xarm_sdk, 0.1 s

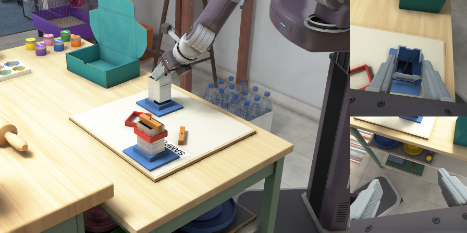R 272 -214 1075, 39 56 -73, 88 -45 13, 94. L 527 144 953, 41 -58 -70, -82 -58 0, 45. Base. Camera 605 1478 1532, -8 -87 -48, -100 8 1
right.set_servo_cartesian([272.1, -214.2, 1075.4, 170.1, -42.0, 69.8])
right.set_gripper_position(850)
left.set_servo_cartesian([526.9, 143.7, 953.1, 179.7, -45.2, -54.5])
left.set_gripper_position(407)
base.move(0.0, 0.0, 0.0)

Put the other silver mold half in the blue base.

right.set_servo_cartesian([272.0, -214.2, 1075.4, 170.1, -42.0, 69.8])
left.set_servo_cartesian([527.7, 143.1, 948.0, 180.1, -44.9, -55.1])
left.set_gripper_position(318)
base.move(-0.2, -0.1, 0.0)
